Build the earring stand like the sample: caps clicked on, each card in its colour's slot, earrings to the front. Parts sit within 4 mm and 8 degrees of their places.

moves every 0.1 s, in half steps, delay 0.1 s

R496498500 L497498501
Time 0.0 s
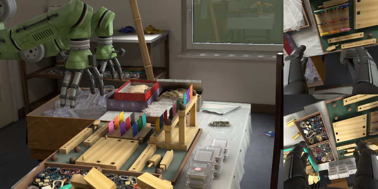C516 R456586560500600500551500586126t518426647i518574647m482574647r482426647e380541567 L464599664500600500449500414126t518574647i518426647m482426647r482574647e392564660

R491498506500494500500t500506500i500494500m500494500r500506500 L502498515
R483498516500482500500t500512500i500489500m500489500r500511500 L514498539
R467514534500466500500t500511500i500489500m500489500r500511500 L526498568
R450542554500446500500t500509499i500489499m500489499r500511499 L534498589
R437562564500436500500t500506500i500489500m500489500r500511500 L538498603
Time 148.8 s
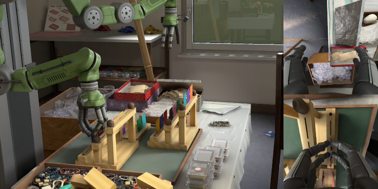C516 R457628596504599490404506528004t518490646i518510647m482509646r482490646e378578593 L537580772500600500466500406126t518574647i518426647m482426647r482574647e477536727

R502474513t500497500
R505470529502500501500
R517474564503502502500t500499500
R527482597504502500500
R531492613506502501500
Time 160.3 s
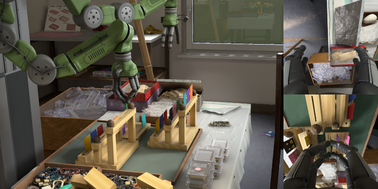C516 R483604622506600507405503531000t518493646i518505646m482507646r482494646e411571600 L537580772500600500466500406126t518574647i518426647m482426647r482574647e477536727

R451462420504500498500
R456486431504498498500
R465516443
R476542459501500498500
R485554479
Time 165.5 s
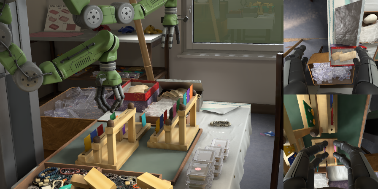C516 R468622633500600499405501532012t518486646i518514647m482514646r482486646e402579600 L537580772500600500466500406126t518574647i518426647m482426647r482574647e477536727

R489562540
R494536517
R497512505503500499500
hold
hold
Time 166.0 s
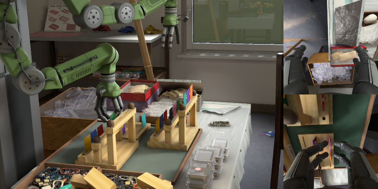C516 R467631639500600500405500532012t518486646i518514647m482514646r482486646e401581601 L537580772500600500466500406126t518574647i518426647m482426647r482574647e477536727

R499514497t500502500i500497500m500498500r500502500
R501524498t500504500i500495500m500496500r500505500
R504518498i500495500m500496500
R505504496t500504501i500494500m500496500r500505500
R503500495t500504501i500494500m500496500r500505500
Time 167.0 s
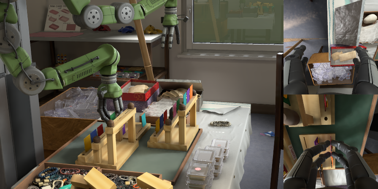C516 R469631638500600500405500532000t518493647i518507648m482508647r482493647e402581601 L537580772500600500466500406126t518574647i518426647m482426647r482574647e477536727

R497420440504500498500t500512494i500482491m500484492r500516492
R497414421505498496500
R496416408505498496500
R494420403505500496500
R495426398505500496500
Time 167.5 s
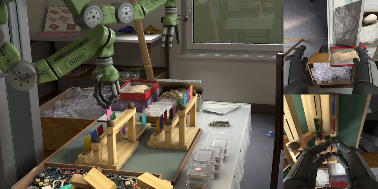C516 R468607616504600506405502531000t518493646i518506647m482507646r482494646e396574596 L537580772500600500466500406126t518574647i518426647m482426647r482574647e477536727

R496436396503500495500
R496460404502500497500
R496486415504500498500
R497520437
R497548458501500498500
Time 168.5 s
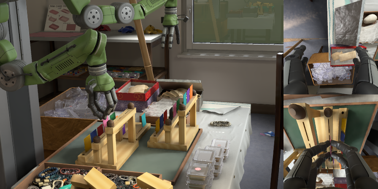C516 R468611590508599511405504531000t518493646i518506647m482507646r482494646e391576595 L537580772500600500466500406126t518574647i518426647m482426647r482574647e477536727

hold
R503502499498498499500
R507502500497498501500
R504502500497500501500
hold
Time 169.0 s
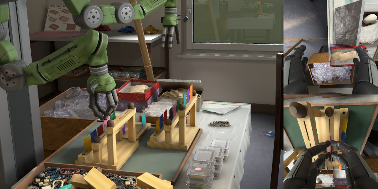C516 R469611590507599509405504531000t518493646i518506647m482507646r482494646e393576595 L537580772500600500466500406126t518574647i518426647m482426647r482574647e477536727

R498504499
R498508496
R496508495497500501500
R496506495493500503500
R500506504486500503500
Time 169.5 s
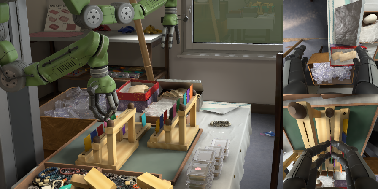C516 R469613590507599508405504531000t518493646i518506647m482507646r482494646e392576595 L537580772500600500466500406126t518574647i518426647m482426647r482574647e477536727

R503508511481502505500
R499506509486502503500
R499500502494500501500
hold
hold
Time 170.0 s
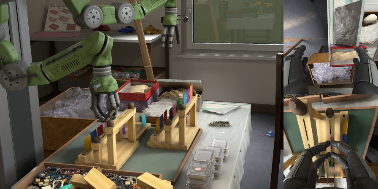C516 R469614591504600497405505531000t518494646i518506647m482507646r482494646e393576595 L537580772500600500466500406126t518574647i518426647m482426647r482574647e477536727

hold
hold
R497506501t500506498i500491496m500493497r500508497
R496510502t500501500i500499500m500499500r500501500
R497506501t500499500i500501500m500501500r500499500
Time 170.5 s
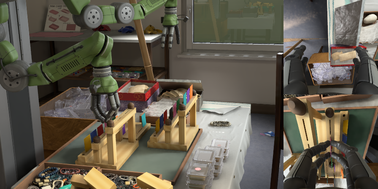C516 R469615591504600497405505531000t518493647i518506647m482507646r482494647e393576595 L537580772500600500466500406126t518574647i518426647m482426647r482574647e477536727

Rt500498500i500502500m500501500r500498500
R498500499t500498499i500502499m500502499r500498499
R498498499t500497499i500502499m500503499r500498499
R498490499t500495500i500506500m500506500r500494500
R497480501i500506500
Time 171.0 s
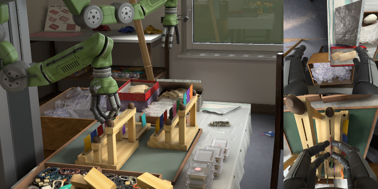C516 R469615591504600497405505531003t518490646i518509646m482510646r482491646e393576595 L537580772500600500466500406126t518574647i518426647m482426647r482574647e477536727

R502462513
R506450532502500501500
R516462566
R526482598501500503500
R531504618
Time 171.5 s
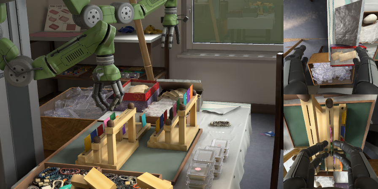C516 R473606605503600497405504531012t518486647i518515647m482514646r482486647e400572596 L536580772500600500466500406126t518574647i518426647m482426647r482574647e477536727

R530520622503500502500
R530532622
R531538620504500500500
R529544617
R527548616504500500500
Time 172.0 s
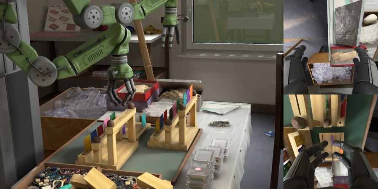C516 R482615638501600498405501531012t518486647i518515647m482514646r482486647e415575607 L537580772500600500466500406126t518574647i518426647m482426647r482574647e477536727

R528556614
R528560604
R519556575503502499500
R510546544
R503528518504500498500
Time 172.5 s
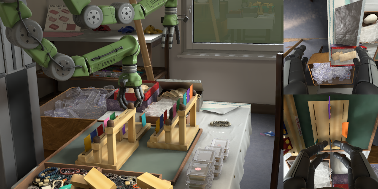C516 R488630662499600498405500531012t518486647i518515647m482515646r482486647e425573618 L537580772500600500466500406126t518574647i518426647m482426647r482574647e477536727

hold
hold
R498498499
R498502499t500503500i500497500m500498500r500503500
R498514499t500506500i500495500m500496500r500505500
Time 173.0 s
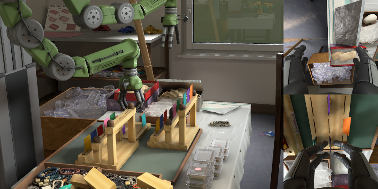C516 R488631663500600500405500531012t518487647i518514647m482514646r482486647e425573618 L537580772500600500466500406126t518574647i518426647m482426647r482574647e477536727

R499524497503500499500r500505500
R504518498t500506500i500495500m500496500r500505500
R506506494t500505500i500495500m500496500r500505500
R505498496500500500500i500495500m500496500r500505500
R499496497t500501500i500499500m500496501r500504500
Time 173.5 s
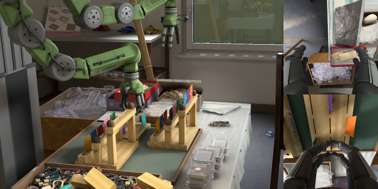C516 R490635662500600501405500531000t518494647i518509647m482509647r482493647e426574618 L537580772500600500466500406126t518574647i518426647m482426647r482574647e477536727

R498488499t500504498i500496498m500497499r500503498
R497474498t500508496i500489495m500491496r500509495
R493456484t500512494i500483492m500486492r500515492
R489442465501500498500t500513494i500482491m500485492r500516492
R478430440
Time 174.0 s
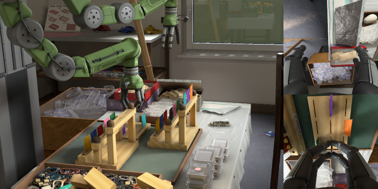C516 R489626659501600501405500531000t518495647i518508647m482507646r482495646e424574616 L537580772500600500466500406126t518574647i518426647m482426647r482574647e477536727

R472424419503500499500
R468424407503500499500
R468428403501500498500
R468434400501500498500
R467438397503500499500
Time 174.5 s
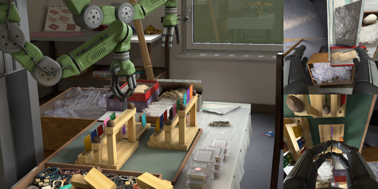C516 R481606634503600504405502531000t518496647i518508647m482507646r482495646e413574604 L537580772500600500466500406126t518574647i518426647m482426647r482574647e477536727

R466440395503500499500
R466444392501500498500
R464452391501500498500
R463458388501500498500
R463470385501500498500
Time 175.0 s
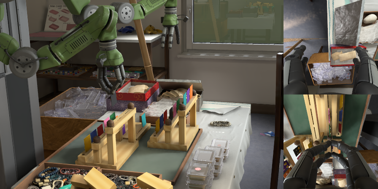C516 R472592606506600508405503531000t518496647i518508647m482507646r482495646e399563595 L537580772500600500466500406126t518574647i518426647m482426647r482574647e477536727

R464484386504500498500
R466508392
R470532404501500498500
R476560429
R483578455
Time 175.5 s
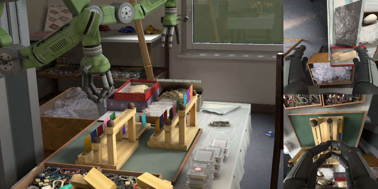C516 R465597580508599511405504531000t518496647i518508647m482507646r482495646e392564595 L537580772500600500466500406126t518574647i518426647m482426647r482574647e477536727

R490578478
R495564490498500499500
R497536498
hold
R497500498
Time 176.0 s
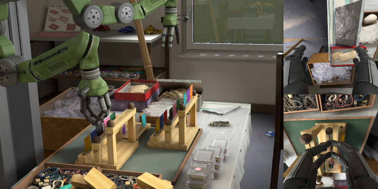C516 R464611577508599511405504531000t518496647i518508647m482507646r482495646e389572595 L537580772500600500466500406126t518574647i518426647m482426647r482574647e477536727

Re491448504
hold
hold
R506500499499496502500
R508500498499494502500
R506500499
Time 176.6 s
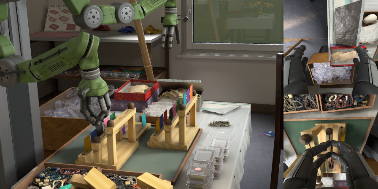C516 R464611577507599510405504529000t518496647i518508647m482507646r482495646e391572595 L537580772500600500466500406126t518574647i518426647m482426647r482574647e477536727

R501502498
R497506498
R497508498
R498506496497500501500
R498506496493500503500
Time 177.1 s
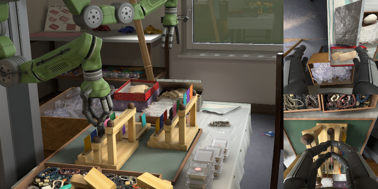C516 R465612577507599510404504529000t518496647i518508647m482507646r482495646e391572595 L537580772500600500466500406126t518574647i518426647m482426647r482574647e477536727

R499508502485500505500
R501508510481500505500
R502504508486500503500
hold
Ri500482491r500514493
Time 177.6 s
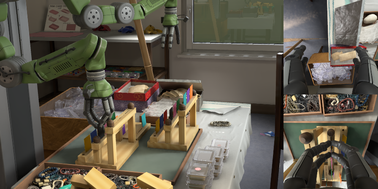C516 R466614578503600498404503528000t518495647i518508647m482507646r482495646e391572595 L537580772500600500466500406126t518574647i518426647m482426647r482574647e477536727

hold
hold
hold
R496500500
hold
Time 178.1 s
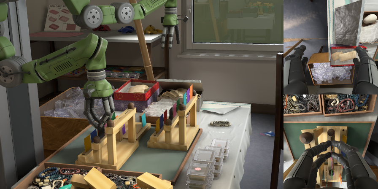C516 R465614578503600498404503528000t518495647i518508647m482507646r482495646e391572595 L537580772500600500466500406126t518574647i518426647m482426647r482574647e477536727

hold
hold
R497506501t500506497i500491496m500493497r500507497
R497510501t500501500i500499500m500499500r500501500
R497506501t500499500i500501500m500501500r500499500
Rt500498500i500501500m500501500r500498500
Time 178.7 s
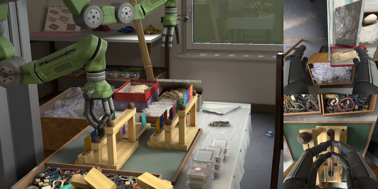C516 R465615578503600498404503528000t518495647i518509647m482508646r482494647e391573595 L537580772500600500466500406126t518574647i518426647m482426647r482574647e477536727

Rt500498499i500502499m500502499r500498499
R498498499t500497499i500502499m500502499r500497499
R498490499t500492500i500506500m500507500r500493500
R497480501t500493500i500505500r500494501
R499466513i500503500m500503501
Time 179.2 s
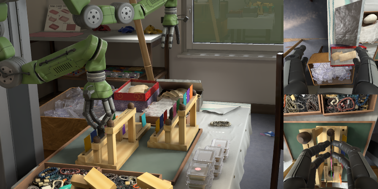C516 R465614578503600498404503528009t518488647i518513647m482513646r482489646e391572595 L537580772500600500466500406126t518574647i518426647m482426647r482574647e477536727

R501456536500502500500
R504466573e506476499 Le502502501
R508484606501500503500
R509504623503500502500
R510518628
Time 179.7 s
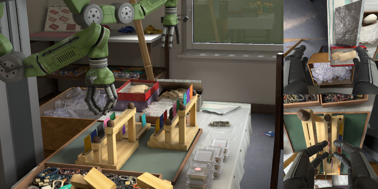C516 R467607596502600498404503529013t518485647i518515647m482514647r482486647e393569595 L537580772500600500466500406126t518574647i518426647m482426647r482574647e477536727

R510526628503502502500
R509534626e538510519 Le502502501
R509540623
R507546622504502500500
R508552617
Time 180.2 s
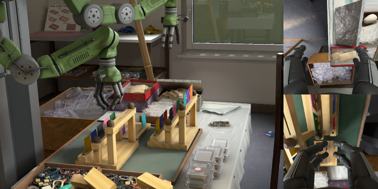C516 R470615628501600498405501530013t518485647i518515647m482514647r482486647e401572599 L537580772500600500466500406126t518574647i518426647m482426647r482574647e477537727

R508558608
R506560579
R503554544
R500532519
hold
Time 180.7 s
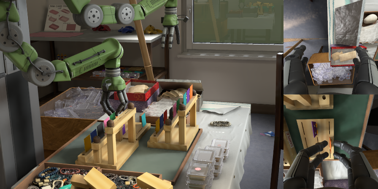C516 R472631652500600499405500531013t518485647i518515647m482514647r482486647e409576608 L537580772500600500466500406126t518574647i518426647m482426647r482574647e477537727

R498500499503500499500
hold
R498502499t500503500i500497500m500497500r500503500
R498514499t500505500i500495500m500495500r500505500
R500524500500502500500m500495500r500505500
